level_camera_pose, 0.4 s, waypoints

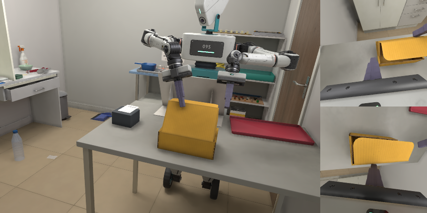R 120 326 972, 22 90 -38, 90 -34 -28, 0. L 333 331 1007, -18 79 -59, -96 -1 28, 0. Base. Camera 531, 2 33 94, 100 -6 0
R530582493522590462590466472000 L583583502482579441404499528000 B500500500

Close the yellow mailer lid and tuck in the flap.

R533590488523590462590466472000 L570581510485587453405500530000
